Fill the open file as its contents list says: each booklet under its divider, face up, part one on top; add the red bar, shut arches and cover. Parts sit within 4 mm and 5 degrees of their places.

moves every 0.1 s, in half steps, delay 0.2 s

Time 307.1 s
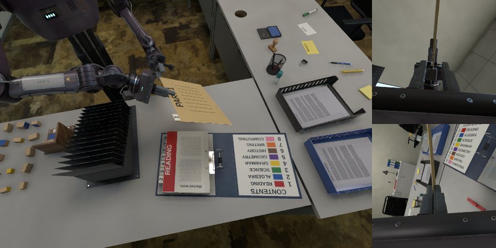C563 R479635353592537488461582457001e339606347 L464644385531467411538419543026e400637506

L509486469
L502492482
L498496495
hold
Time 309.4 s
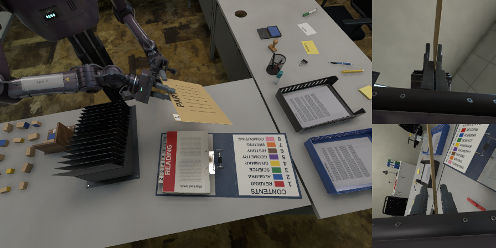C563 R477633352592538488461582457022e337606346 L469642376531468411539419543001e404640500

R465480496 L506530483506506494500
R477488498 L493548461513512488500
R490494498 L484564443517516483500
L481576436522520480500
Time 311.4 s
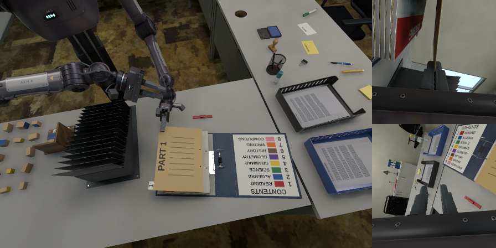C563 R470629351592538488461582457022e330604343 L458691341493499400517401500001e437644468

L527502501
L519504500
L510506502
L504508501
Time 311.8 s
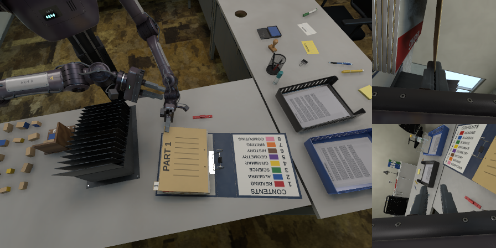C563 R470629351592538488461582457022e330604343 L464692341493499400517401500001e440643465

L499510502
L496512501
L497512501
L497506501
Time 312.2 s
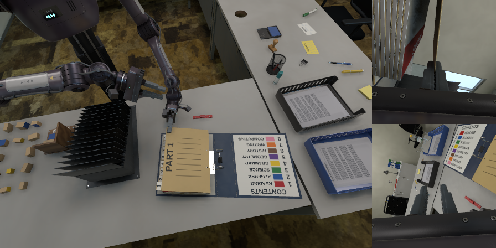C563 R470629351592538488461582457022e330604343 L466695341493499400517401500001e441642462

hold
hold
hold
R490502505491490501538 L499498502500500500528
R480508508482480504500 L495498502498502499500
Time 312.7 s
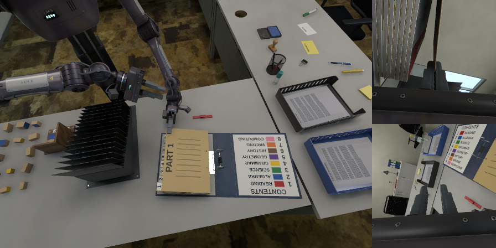C563 R470629351592538488461582457022e330604343 L465696340493499400517401500001e441642461

R471512511475470506500 L476496513498510499500
R465512515470462506500 L456496527500518500500
R460514517468458507500e478464484 L449492541500522500500
R458514517465458509500 L461484550499520497476
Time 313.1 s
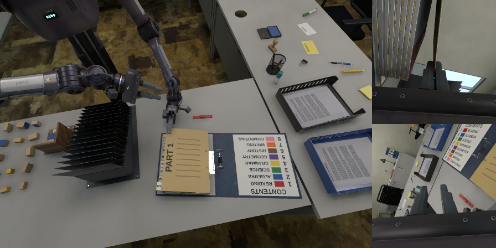C563 R465632353592540501470571436043e325600341 L461696343486499401517401499023e442642464

R459516515465458509500 L485474548499518496500
R457518514468456507500 L511460540498518493500
R455518513468456507500 L537442520499526485500
R453516513468456507500 L553432500500538477500
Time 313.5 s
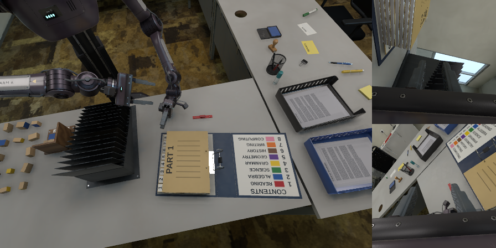C563 R455636356586548519491549413060e321593338 L458691353472499404513401497029e447639474

R453518513468456507500e499458491 L564432483505542470500
R451518512470456506500e501456492 L566438475511538464500
R447516511470454506500 L561444473514534460500
R443514511470454506500 L556450474517530459500
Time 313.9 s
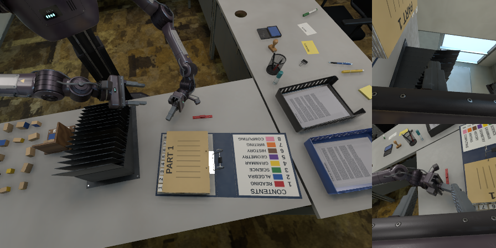C563 R447639359576557531516529406060e319584336 L469679351450508414494400493000e468623463

R443514511470454506500 L551454476518526456500
R441516511470454506500 L548456479519524454500
R442514509473452505500 L545460482521522454500
R442514507473452505500 L543460481523518453500e497420420
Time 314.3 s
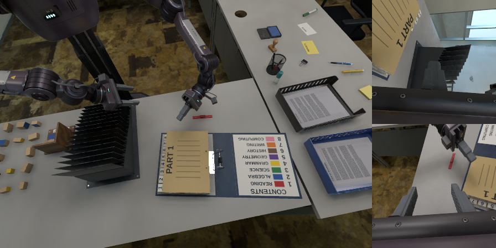C563 R435643360561568541548510413060e319576335 L482669345440537429461409486000e478603447

R443514505473452505500 L541460485521516452500
R441514504475452506500 L538460488521516452500
R440512502476452508500e522452504 L537460492522514451500
R440512502476450508500e529450508 L534458493520512450500
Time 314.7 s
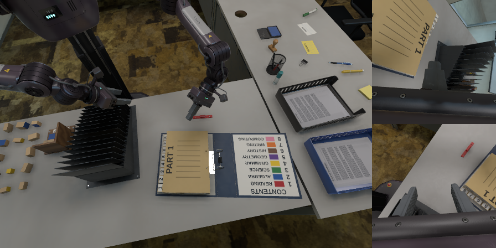C563 R421647362540580545579495439060e320567335 L494660341452570448427435479000e478587434

R441510500478450507500e528454510 L533460497520512452500
R441510498478450507500e526460509 L532462499520514452500
R440510495478450507500e528458512 L530460498520512452500
R438510495480450510500e529462513 L528462499516510455500
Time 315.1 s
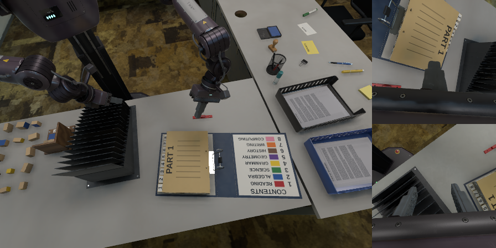C563 R410649361521588542595492469060e324557337 L502653340474589462409464479000e475574427

R441508492480450510500e531462515 L520470503513508464500
R448506492482454508500 L514478503509506474500
R460504494487464508500 L507488505
R470502495492474505500 L499496504501500496500
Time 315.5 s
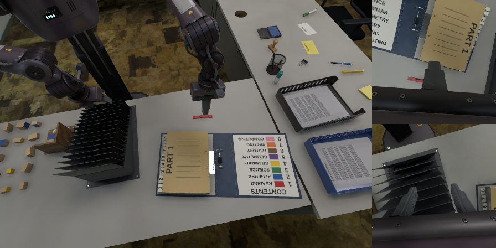C563 R398652359501595532600496508060e329548340 L508645339500596473401496484000e472567423

R484500498495486502500
hold
hold
hold
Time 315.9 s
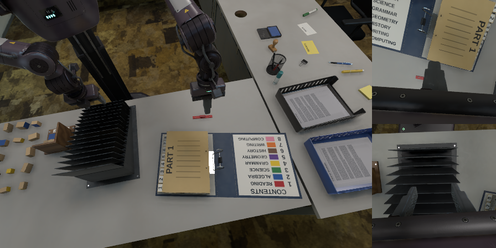C563 R393652358493596526597500524060e331546341 L509645339504597475401500484000e472566423

hold
hold
R499500504 L494498506
hold
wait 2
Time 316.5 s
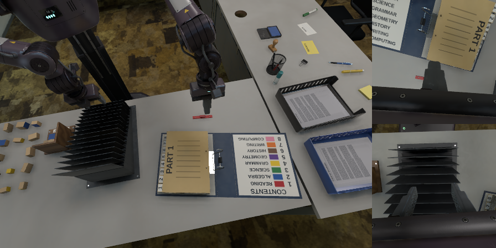C563 R393652358493596526597500524060e331546341 L509645339503597475401499484000e473566424

B501501500
B502506499
B503513497
B505519496
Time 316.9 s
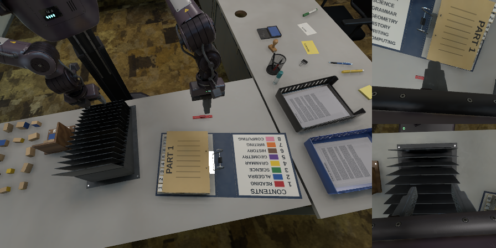C563 R393652358494596526597500524060e332546341 L509644339504597475401500484000e473566424

B507525495
B509532494
B511538492
B513542491
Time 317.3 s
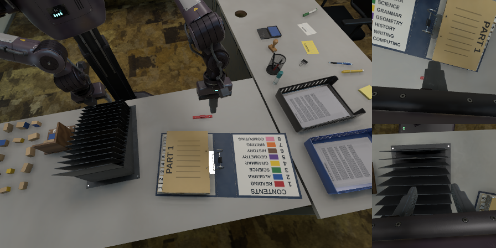C563 R404652361494596526598500522060e341546345 L520644340503597475401500486000e483566425

B514547490
B515551490
B516554489
B517557489
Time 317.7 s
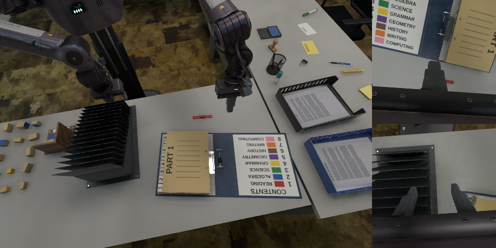C563 R423652365495596526598500519060e358546351 L538645340502597475401499489000e503566426

B517560488
B518562487
B519563487
B519563487
